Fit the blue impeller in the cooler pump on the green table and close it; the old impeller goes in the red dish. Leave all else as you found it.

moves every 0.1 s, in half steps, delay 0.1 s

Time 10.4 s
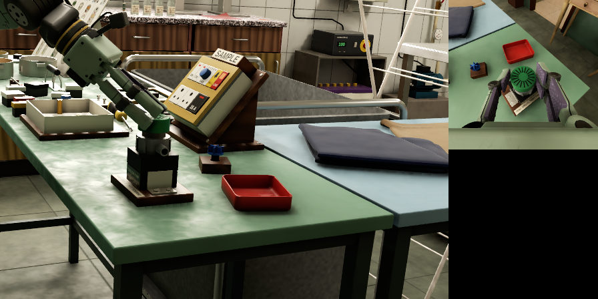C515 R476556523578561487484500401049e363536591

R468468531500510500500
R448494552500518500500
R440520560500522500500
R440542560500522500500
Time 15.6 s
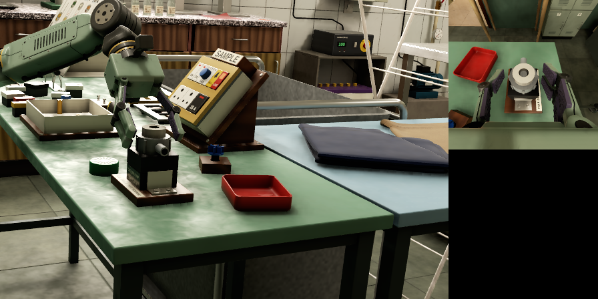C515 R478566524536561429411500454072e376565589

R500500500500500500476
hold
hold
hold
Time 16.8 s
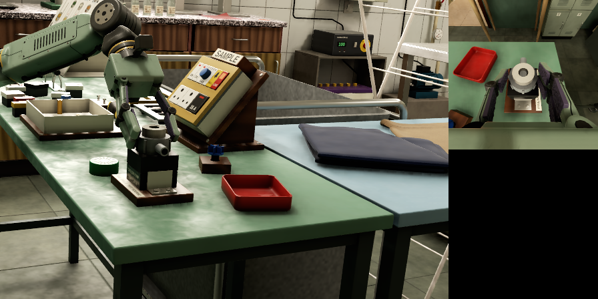C515 R478566524536561429411500454056e376565589

R500500500500478500500
R500500500500472500500
R500500500500466500500
R500500500500462500500
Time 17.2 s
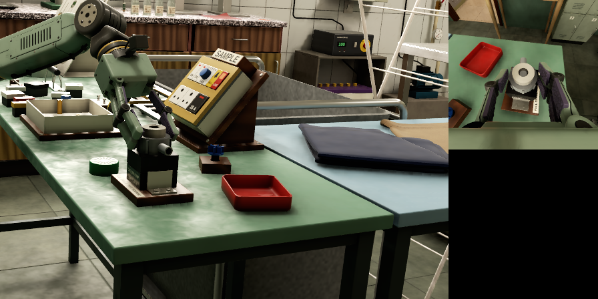C515 R477566524550561439423500437056e368563591

R500500500500462500500
R500500500500462500500
R500500500500462500500
R501500498500462500500
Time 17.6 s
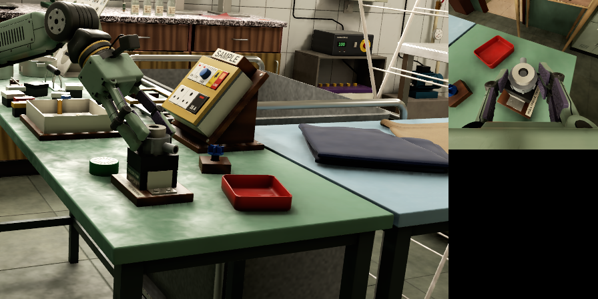C515 R477566524566561456444500417056e361554593

R501500498500462500500
R501500498500462500500e501462498
R501500498500462500500
R501500498500462500500
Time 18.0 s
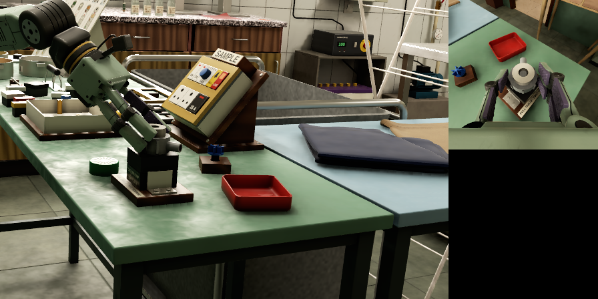C515 R477566523575561474467500406056e360547593

R501500498500460500500
R501500498500462500500
R501500498500462500500
R501500498500462500500
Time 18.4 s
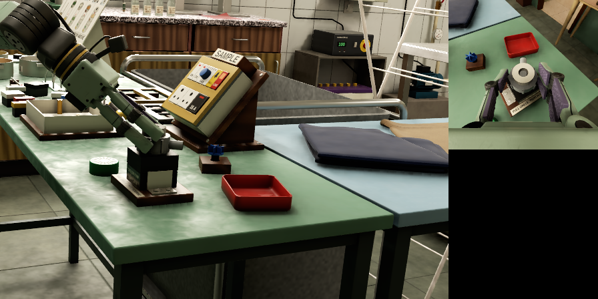C515 R477565523579561500500500400056e368538590

R501500498500462500500
R501500498500462500500
R501500498500464500500
R501500498500468500500
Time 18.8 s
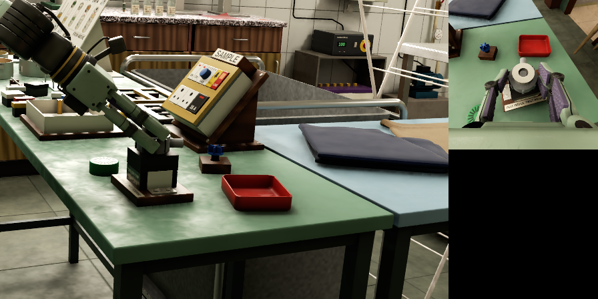C515 R477565522577561520525500403056e378533587

R501500498500474500500
R501500498500482500500
R500500500500490500500
R500500500500496500500
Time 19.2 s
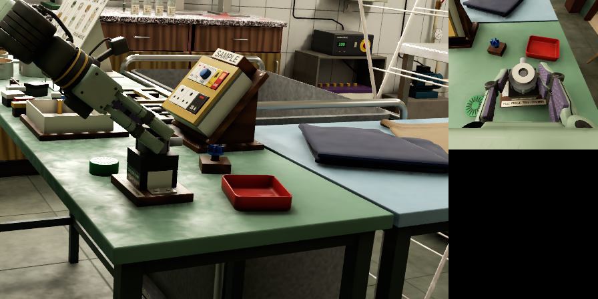C515 R477565522572561533541500409056e388528581

R500500500500498500500
hold
hold
R500500500500496500500
